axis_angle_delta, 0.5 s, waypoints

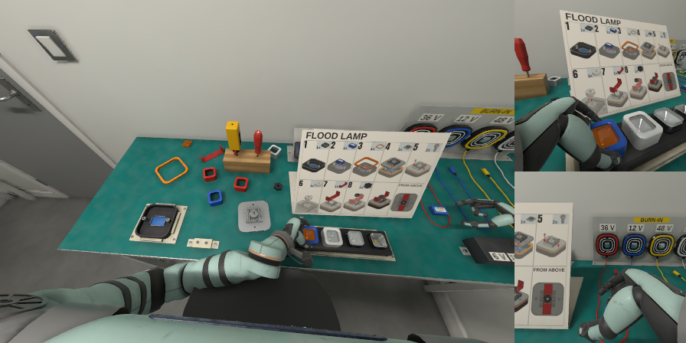R 359 -588 111, 22 66 -72, 95 -31 0, 34, tips 13 7 104, 12 70 105, 5 37 62. L 281 -138 63, -1 -72 -70, -100 0 2, 33, tips 11 -8 105, 11 -70 105, 5 -37 52. Base. Camera 114 3 597, 59 5 -80, 7 -100 -1

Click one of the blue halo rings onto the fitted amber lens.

right position: 0.0 0.0 0.0; thumb: 0.0 0.0 0.0; index: 0.0 0.0 0.0; middle: 0.0 0.0 -0.1
left position: 0.0 0.1 0.3; rotation: 0.52 0.72 -0.46 0.1; gripper: 4.5; thumb: 0.1 0.7 0.0; index: 0.1 -1.0 0.0; middle: 0.0 0.1 0.7
base: 0.0 0.0 0.0
